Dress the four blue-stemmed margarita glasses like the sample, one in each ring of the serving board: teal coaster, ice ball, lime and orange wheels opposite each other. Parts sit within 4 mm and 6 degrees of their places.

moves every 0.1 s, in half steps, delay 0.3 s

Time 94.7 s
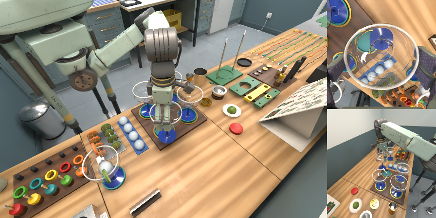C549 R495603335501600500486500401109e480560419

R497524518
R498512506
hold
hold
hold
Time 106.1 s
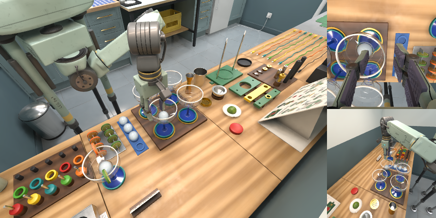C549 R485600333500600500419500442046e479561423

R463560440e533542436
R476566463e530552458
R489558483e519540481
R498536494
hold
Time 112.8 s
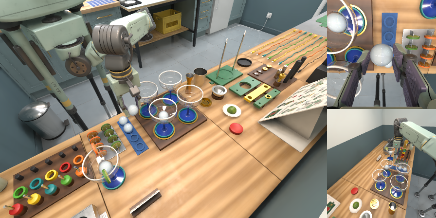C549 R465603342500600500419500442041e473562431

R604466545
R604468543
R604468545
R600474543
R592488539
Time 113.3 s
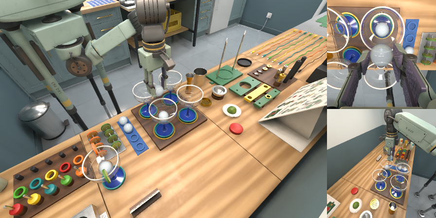C549 R492589354499600499419499442041e471560436

R580514534
R565546527
R549576518
R533600512e507534526
R518604507e503530528
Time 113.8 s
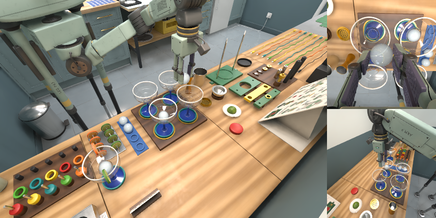C549 R515586365499600500419499442041e471561435

R508592504
R502570500
R500550500
R498530500
hold
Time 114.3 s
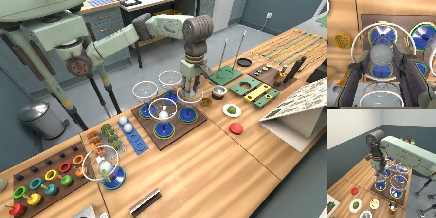C549 R522610368500600500419500442041e473570440

R500502500
hold
hold
R500500500500500500510
R500500500500500500505
hold
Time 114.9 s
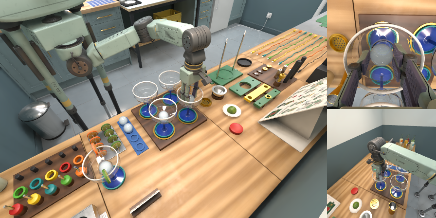C549 R522616368500600500419500442041e474573442

hold
hold
hold
R500474500500500500510
R498448498
R494428498
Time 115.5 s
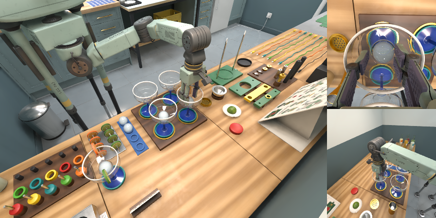C549 R522616368500600500419500442046e474573442

R484426497
R462446492
R435472485
R411490480
R397494475
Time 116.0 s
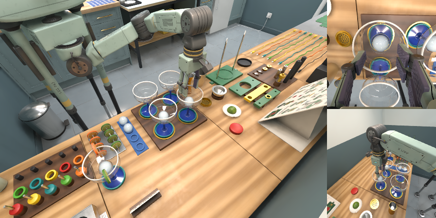C549 R519601367500600500419500442056e472567440

R389494476
R385496474
R387496476
R387496474
R387496474
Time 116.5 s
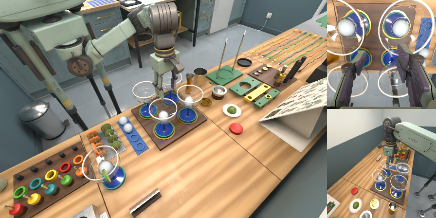C549 R494598361501600500419501442056e469562444

R387502474
R401518477
R413540480e517516477
R433568483e533548476
R451592486e531554480
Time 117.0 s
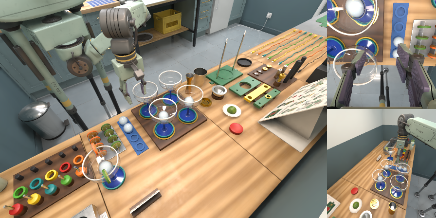C549 R465598354501600500419501442056e467557443

R468608492
R482608497
R494590498
R498566500
R500536500
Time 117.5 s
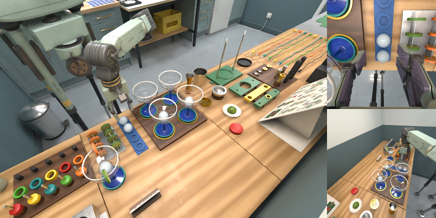C549 R451620351501600500419501442056e472565438

hold
hold
hold
R500500500
R500502500
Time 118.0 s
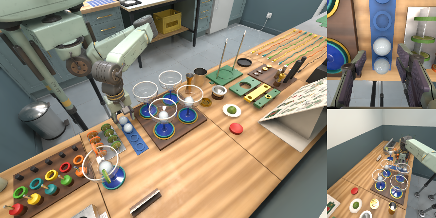C549 R450632351500600500419500442056e474571438

R500514500
R500526498
R498536498
R500540500
R500538500
R500528500
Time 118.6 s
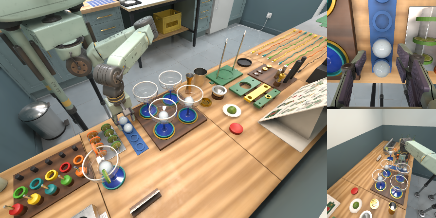C549 R450635350500600500419500442056e475572438

R498516500
hold
hold
hold
hold
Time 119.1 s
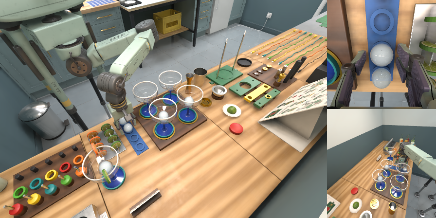C549 R450643350500600500419500442056e476575437

hold
R502498498
hold
hold
hold
R500500500500500500483
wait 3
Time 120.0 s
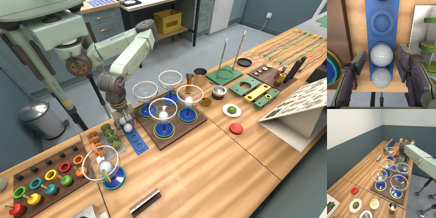C549 R450642350500600500419500442056e476575437

hold
R500500500500500500496
hold
hold
hold
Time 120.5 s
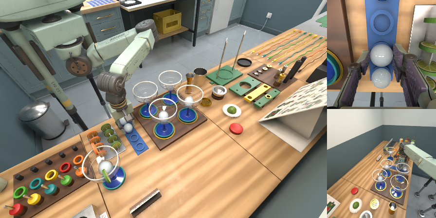C549 R450642350500600500419500442041e476575437

R500498500
R500488500
R500472500
R500444500
R500416502
R504396504
R508388508e484462509
R515388515
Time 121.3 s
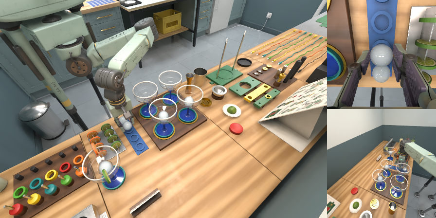C549 R450638350500600500419500442041e475572437

R523390527
R536402540
R549414554
R561434565
R568450573
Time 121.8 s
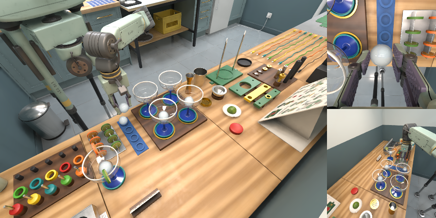C549 R453608353500600499419500442041e470562441

R566474569
R553502555e478508547
R536536538e478506543
R523572525e488522537
R511588513e499538526
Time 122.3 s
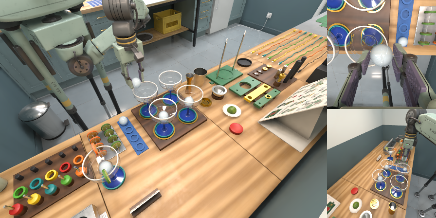C549 R468591370500600499419499442041e464563455

R504584504
R502568500
R500550500
R500532500
hold
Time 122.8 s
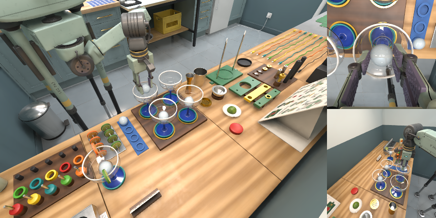C549 R474608376500600500419500442041e462569463

hold
hold
R500500500500500500510
R500500500500500500505
hold
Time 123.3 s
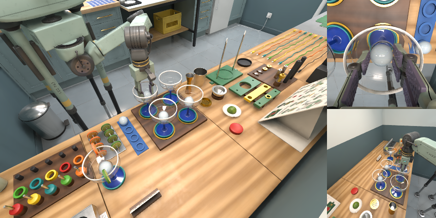C549 R474616376500600500419500442041e463573464

hold
hold
hold
R500480500500500500510
R500456500
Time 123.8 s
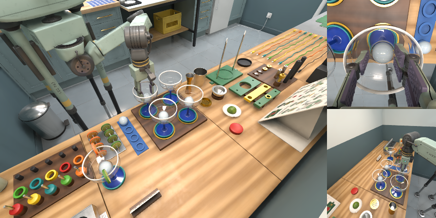C549 R474616376500600500419500442046e463573464

R496434498
R490426497
R475438489
R457458480
R434474469
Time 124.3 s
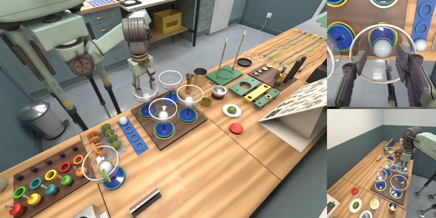C549 R473608376500600500419500442056e462569463

R418482462
R416496462
R422510464
R436534471500500502500
R447558477e526522469
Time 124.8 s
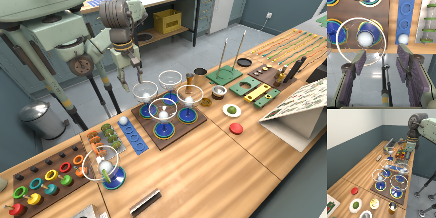C549 R460597370501600500419500442056e461559457

R465580484e539552474
R477594489e533554482
R488600493
R494600496
R500580500
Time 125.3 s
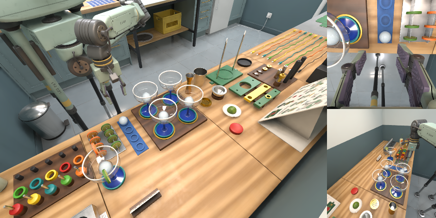C549 R445608362501600500419501442056e466560449

R500558502
R500530500
hold
hold
hold
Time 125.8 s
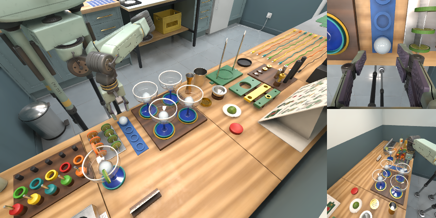C549 R443630362500600500419500442056e470569448

R498512500
R498526500
R498536500
R500540500
R500536500
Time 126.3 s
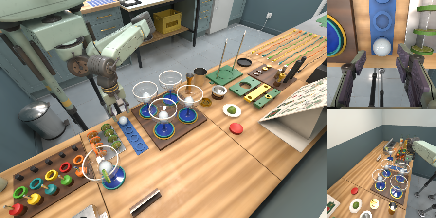C549 R443633361500600500419500442056e471570447

R500528500
R498514500
hold
R500500500
hold
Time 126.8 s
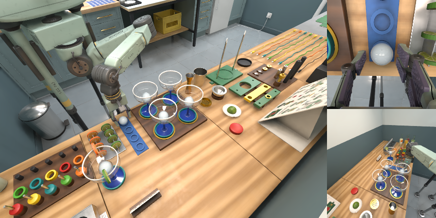C549 R443642361500600500419500442056e472573447

R500500500500500500483
hold
hold
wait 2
R500500500500500500496
hold
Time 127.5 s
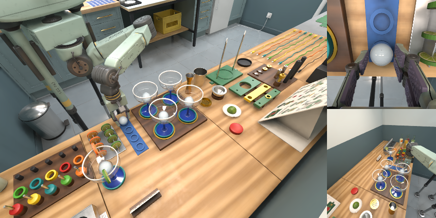C549 R442642361500600500419500442046e472574447

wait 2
R502498500
R502494500
R500480500
R500462500
R502434502
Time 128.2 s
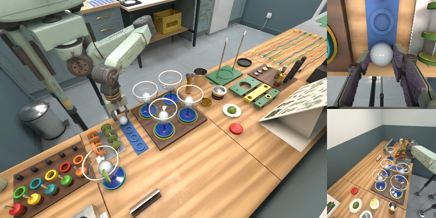C549 R443642361500600500419500442041e472574447

R504408502500502500500
R508394506e485468511
R514388507500504500500
R523390513500506500500
R531394516502508500500
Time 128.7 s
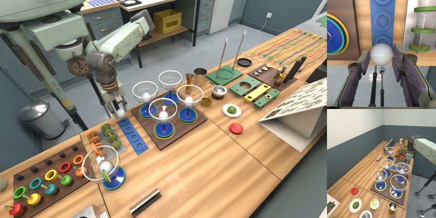C549 R443626362500600499418500443041e470568448

R543402526502510502500
R558410531502514500500
R572432540500518500500
R585450548500522500500e480500537
R595476553502522500500e468490546
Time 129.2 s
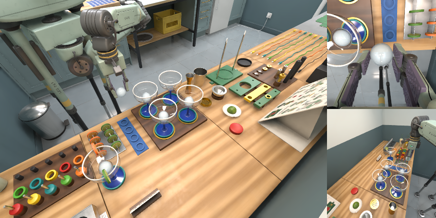C549 R451598367500600499414499449041e465562452

R601494557502524498500e470494544
R599508555500524498500e476504539
R601514557500526498500e480506533
R601518557502526498500e481502527
R597518553502524498500e487500519
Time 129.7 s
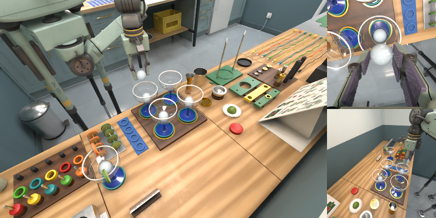C549 R474590380499600500406499467041e460562462

R587520548500520498500e495508512
R570526540500516498500e501518510
R543550526500510498500e495512514
R523572511500506498500e491510518
R508580504
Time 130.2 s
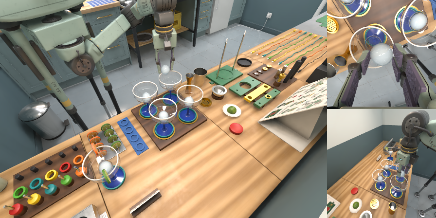C549 R498594394499600499401499487041e456563468

R502570502
R500556500
R498540500
R498520498
R500508500
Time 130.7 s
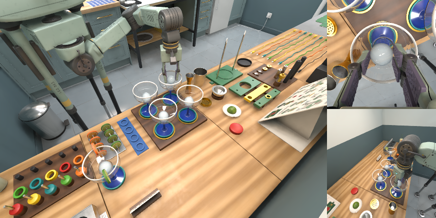C549 R502612396500600500400500491041e455569471

hold
hold
R500498500500500500510
R500498500500500500505
hold
hold
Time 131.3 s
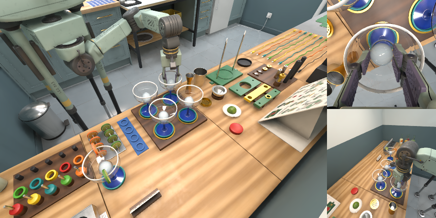C549 R502616396500600499400500491041e456571472

hold
hold
R500496500
R500486500
R500474500
R500464500
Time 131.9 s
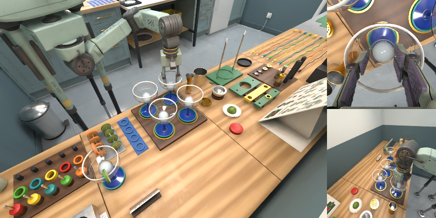C549 R502616396500600499400500491046e456571472

R500462498
R500476498
hold
hold
hold
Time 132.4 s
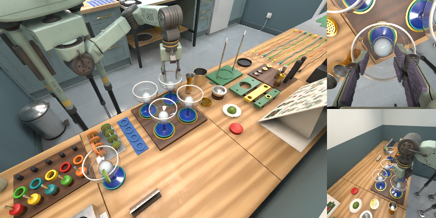C549 R502608396500600499400500491046e455568471

hold
R498478498500502500475
R492456494
R477442483500508500500
R461440472502516500500
R442454455502524500500
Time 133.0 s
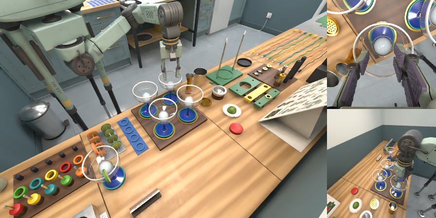C549 R502605396500600499400500492043e455567471

R427472444500530500500
R417490436500536502500
R415504436500536502500
R413516434500536502500
R415522436498536500500
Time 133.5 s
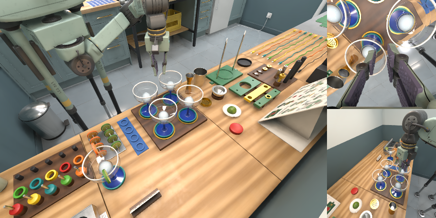C549 R488593385501600500401501511021e456560466

R415526434498536502500
R419528436500534502500
R417534436500534502500e525494443
R417536436498534500500
R419538440498534500500
